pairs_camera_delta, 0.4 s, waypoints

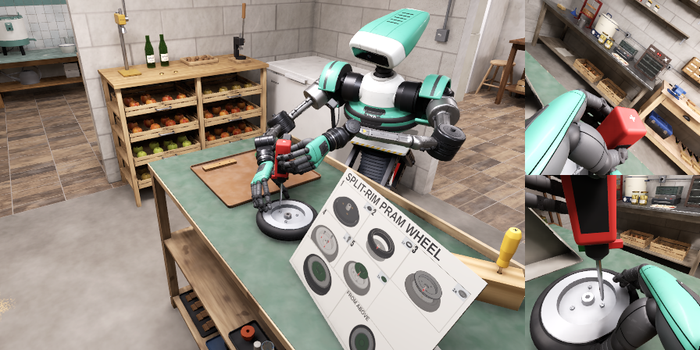R 48 83 1202, 44 90 -3, -56 25 -79, 96, tips 16 -9 122, 21 106 124, 4 106 125, -12 107 122, -28 104 102. L 59 -56 1099, -93 22 29, 16 -47 87, 36, tips 15 -19 124, 22 -70 125, 4 -70 125, -12 -71 122, -28 -67 109. Base. Camera 1523, 0 -88 -48

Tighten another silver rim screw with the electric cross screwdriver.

R: position x=+1 y=+7 z=+4 rotation rx=+1.2 ry=+0.5 rz=-0.7 thumb thumb_x=-1 thumb_y=+1 thumb_z=+0 ring ring_x=-3 ring_y=-10 ring_z=+3 | L: position x=+0 y=+0 z=-1 rotation rx=+0.1 ry=+0.0 rz=+0.0 grip=-15 thumb thumb_x=+5 thumb_y=-41 thumb_z=-16 index index_x=-1 index_y=+20 index_z=-6 middle middle_x=+1 middle_y=+12 middle_z=-4 ring ring_x=+1 ring_y=+6 ring_z=-2 little little_x=+1 little_y=+2 little_z=+0
